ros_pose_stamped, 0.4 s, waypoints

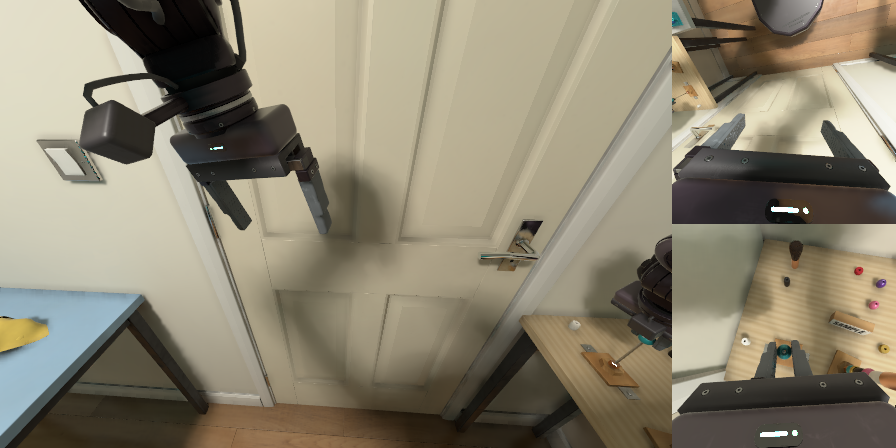R 311 -656 130, 6 -53 -85, -99 -11 0, 20. L 387 24 406, 13 -25 -96, 44 88 -17, 110. Base. Camera 142 -14 551, 84 -11 -53, -13 -99 0
right_pose: {position: {x: 0.3105, y: -0.6565, z: 0.1298}, orientation: {x: 0.717, y: -0.640, z: 0.205, w: 0.185}}
right_gripper: {position: 0.0203}
left_pose: {position: {x: 0.3873, y: 0.0243, z: 0.4062}, orientation: {x: 0.220, y: 0.965, z: -0.111, w: 0.091}}
left_gripper: {position: 0.1100}
base: {forward: 0.0000, left: 0.0000, turn_left: 0.000}

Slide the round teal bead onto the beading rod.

right_pose: {position: {x: 0.3100, y: -0.6570, z: 0.0628}, orientation: {x: 0.717, y: -0.639, z: 0.205, w: 0.185}}
right_gripper: {position: 0.0165}
left_pose: {position: {x: 0.3876, y: 0.0237, z: 0.4061}, orientation: {x: 0.220, y: 0.965, z: -0.111, w: 0.091}}
base: {forward: 0.0002, left: -0.0003, turn_left: 0.001}
